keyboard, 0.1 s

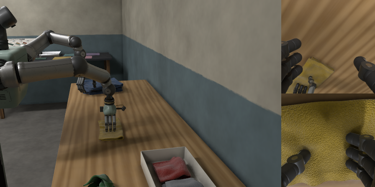R -185 652 1454, -1 100 -1, 17 -1 -99, 53, tips 0 -36 145, 23 34 146, 0 34 146, -23 34 147. L -351 475 1695, 17 98 3, 68 -14 72, 79, tips 0 49 145, 23 -48 147, 0 -48 147, -23 -48 147. Base. Camera 674, 0 29 96, 100 0 0

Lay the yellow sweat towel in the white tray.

R> d1 r1 x12 thumb 0 6 -2 index 0 -3 -1 middle 0 -3 0 ring 0 -3 -1
